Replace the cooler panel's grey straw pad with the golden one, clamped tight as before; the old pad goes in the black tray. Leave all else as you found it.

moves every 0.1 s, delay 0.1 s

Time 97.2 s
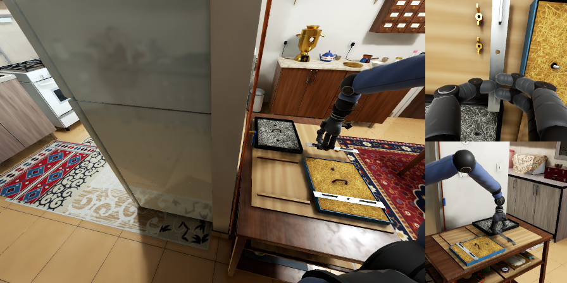C540 R649644409500600501479501402000t500488657i515509659m485509659e663500313

R477499447e513495472
R481498453
R485498463
R490502476
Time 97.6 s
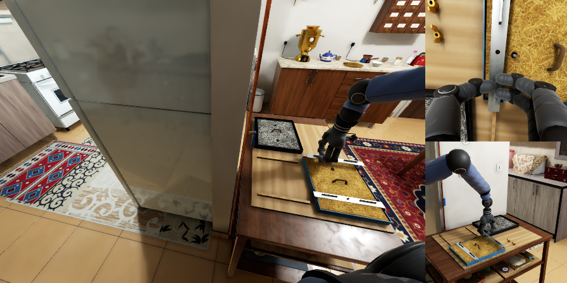C540 R640644387500600501479501402000t500488657i515509659m485509659e670498298

R495505488
R498504495
R499501498
hold
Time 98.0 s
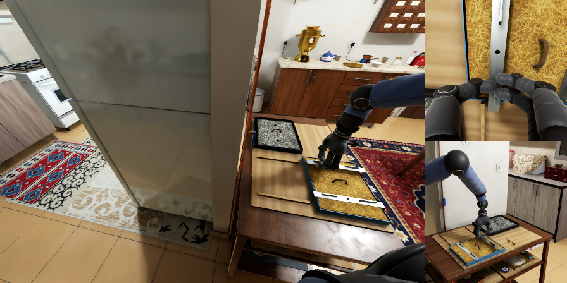C540 R637647381500600500479500402000t500488657i515509659m485509659e672499295

hold
R499501498
R498504498
R498507498
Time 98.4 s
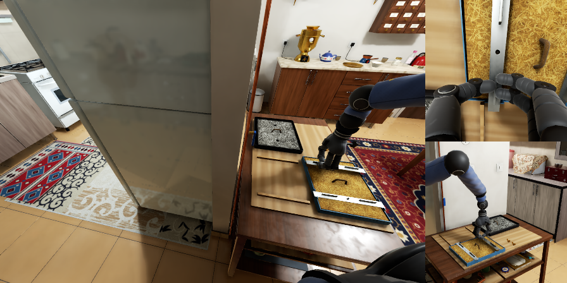C540 R637648380500600500479500402000t500488657i515509659m485509659e672500296

R499507499
R499507499
R499506499t500509495i500491495m500492496
Rt500503499i500497499m500497499
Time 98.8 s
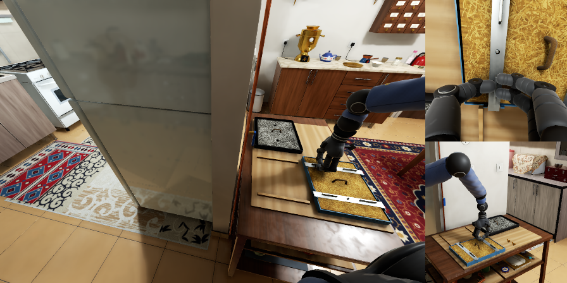C540 R637652380500600500479500402000t500488657i515509659m485509659e672502297

Rt500499500i500501500m500501500
Rt500498500i500502500m500502500
Rt500497499i500503499m500503499
Rt500496499i500504499m500504499
